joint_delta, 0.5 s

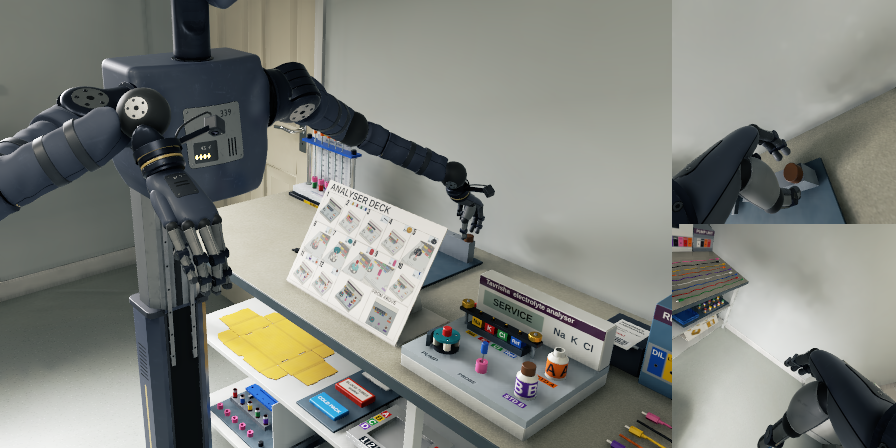R joints 68 61 -46 126 64 -96 53, 487 -257 458, 0 0 -100, 100 0 0, 96, tips 15 -12 123, 21 106 124, 4 106 125, -13 107 122, -28 104 102. L joints -42 55 35 58 35 -48 72, 126 838 100, 0 0 -100, 18 -98 0, 45, tips 15 -16 125, 24 -76 126, 6 -76 125, -10 -40 66, -22 -39 59. Torso joints 917. Base. Camera 1260 -699 894, -69 62 -39, 66 75 3

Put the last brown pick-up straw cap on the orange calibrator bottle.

Rt500500500 L529497473475488513500483t500491500i500511500m500510500r500500500l500500500
